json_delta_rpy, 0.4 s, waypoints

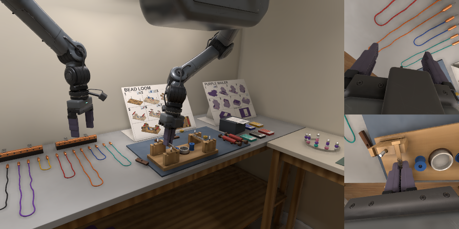R 243 -61 87, 0 19 -98, 1 -98 -19, 7. L 390 239 160, 0 0 -100, 72 -70 0, 94. Base. Camera -459 417 457, 78 -56 -28, -57 -82 2

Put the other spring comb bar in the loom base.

{"right": {"position": {"x": 0.8, "y": 3.2, "z": -5.9}, "rotation": {"roll": -10.5, "pitch": -0.1, "yaw": 0.0}, "grip": 0.05}, "left": {"position": {"x": 0.0, "y": 0.1, "z": 0.0}}, "base": {"forward": -0.1, "left": 0.0, "turn_left": 0.0}}
